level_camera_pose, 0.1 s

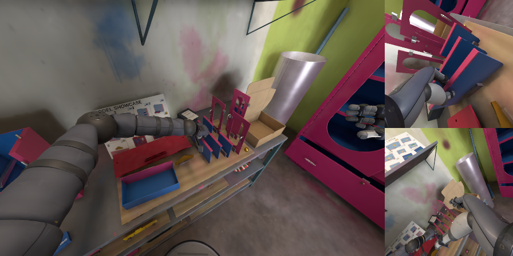R 376 183 223, -77 33 54, 59 4 81, 96, tips 15 -12 123, 21 106 124, 4 106 125, -13 107 122, -28 104 102. L 38 555 513, -21 91 37, -88 0 -48, 0, tips 16 -39 124, 26 -52 126, 7 -52 125, -10 -40 62, -21 -39 56. Base. Camera 1494, 0 68 73, 100 0 0
R594546306423533554559504581096t500500500i500500500m500500500r500500500l500500500 L510639378479591537412500452000t500500500i500500500m500500500r500500500l500500500 B500500500

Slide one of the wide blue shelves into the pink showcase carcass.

R594546305 L509636378479591537412499452000t504467482i493519491m497516490r500500497l500500499
